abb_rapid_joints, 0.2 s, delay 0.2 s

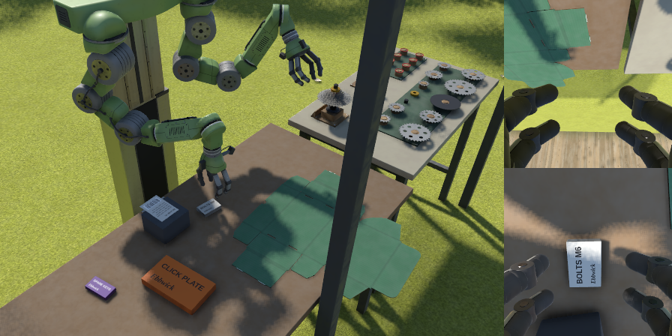R joints -20 -36 76 71 57 -144 86, 396 -82 881, 0 0 -100, 99 -15 0, 66, tips 18 -41 146, 18 41 146, -18 41 147, -18 -41 147. L joints 47 -22 80 89 99 -151 -54, 448 394 1134, 67 -8 -74, 9 100 -2, 53, tips 18 34 147, 18 -34 146, -18 -34 146, -18 34 146. Torso joints 713. Base. Camera 1312 -980 2002, -50 60 -63, 76 64 1
T_ROB_R: MoveAbsJ [-20.3,-36.1,76.4,70.6,57.0,-144.1,86.0], vmax, fine, tool0;
T_ROB_R: g_MoveTo 66.5;
T_ROB_R: Set_thumb [18.3,-41.4,146.5];
T_ROB_R: Set_index [18.4,41.0,146.4];
T_ROB_R: Set_middle [-18.4,40.9,146.6];
T_ROB_R: Set_ring [-18.4,-41.2,146.7];
T_ROB_L: MoveAbsJ [47.3,-22.3,80.2,89.3,99.2,-151.3,-54.3], vmax, fine, tool0;
T_ROB_L: g_MoveTo 52.8;
T_ROB_L: Set_thumb [18.4,34.4,146.9];
T_ROB_L: Set_index [18.4,-34.4,146.5];
T_ROB_L: Set_middle [-18.4,-34.4,146.5];
T_ROB_L: Set_ring [-18.4,34.4,146.5];
Set_torso [712.5];
Set_base [0.0,0.0,0.0];

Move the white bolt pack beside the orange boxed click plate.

T_ROB_R: MoveAbsJ [-19.4,-35.4,68.7,74.0,51.6,-136.9,79.8], vmax, fine, tool0;
T_ROB_R: g_MoveTo 67.1;
T_ROB_R: Set_thumb [18.3,-41.7,146.5];
T_ROB_R: Set_index [18.4,41.4,146.4];
T_ROB_R: Set_middle [-18.4,41.3,146.6];
T_ROB_R: Set_ring [-18.4,-41.5,146.8];
T_ROB_L: g_MoveTo 53.1;
T_ROB_L: Set_index [18.4,-34.6,147.0];
T_ROB_L: Set_middle [-18.4,-34.6,147.0];
T_ROB_L: Set_ring [-18.4,34.5,147.0];
